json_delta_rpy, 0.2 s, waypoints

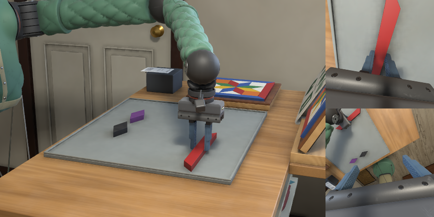R 774 -80 448, 0 0 -100, 0 -100 0, 110. L 960 112 33, 0 0 -100, -94 -33 0, 26. Camera 1659 -901 508, -60 74 -29, 77 63 0

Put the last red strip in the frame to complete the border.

{"right": {"position": {"x": 0.1, "y": 0.2, "z": -0.1}}, "left": {"position": {"x": 0.2, "y": -0.1, "z": 5.2}, "rotation": {"roll": 0.0, "pitch": 0.1, "yaw": 0.0}, "grip": 0.15}}
